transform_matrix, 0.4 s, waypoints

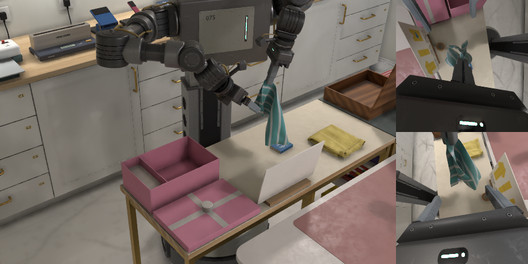R 454 -46 292, -25 67 -70, 94 35 0, 104. L 419 54 342, -4 -25 -97, -99 14 0, 2. Base. Camera 1737 -578 1053, -81 23 -54, 28 96 -1
right matrix: -0.244 0.937 -0.252 0.454 0.657 0.350 0.667 -0.046 0.713 -0.003 -0.701 0.292; gripper: 0.104
left matrix: -0.139 -0.990 -0.039 0.419 -0.958 0.144 -0.250 0.054 0.253 0.002 -0.968 0.342; gripper: 0.002
base: 0.000 0.000 0.000

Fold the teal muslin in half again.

right matrix: -0.289 0.910 -0.297 0.445 0.633 0.415 0.654 -0.012 0.718 0.001 -0.696 0.278
left matrix: -0.139 -0.990 -0.039 0.419 -0.957 0.144 -0.250 0.053 0.253 0.003 -0.967 0.342; gripper: 0.005
